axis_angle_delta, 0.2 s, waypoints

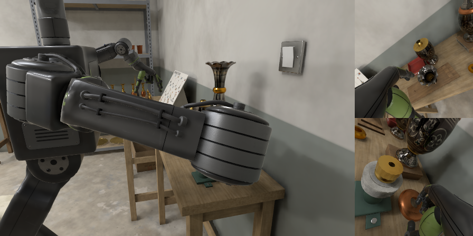R 494 -50 17, 3 4 -100, 64 77 5, 23, tips 16 20 107, 17 73 108, 6 43 74, -10 41 66, -22 39 60. L 282 419 248, -4 0 -100, -99 -15 3, 96, tips 15 12 123, 24 -106 124, 6 -106 125, -9 -40 66, -22 -39 60. Base. Camera 178 -633 429, 22 93 -30, 97 -23 -2

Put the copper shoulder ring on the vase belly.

right position: 0.0 0.1 -1.4; gripper: 2.3; thumb: 0.0 0.0 0.0; index: 0.0 0.0 0.0; middle: 0.0 0.0 0.0; little: 0.0 0.0 0.0
left position: 0.0 0.1 0.0; gripper: 9.5; thumb: 0.0 0.0 0.0; index: 0.0 0.0 0.0; middle: -0.1 0.0 0.0; ring: 0.0 0.0 -0.1; little: 0.0 0.0 0.0
base: 0.0 0.0 0.0
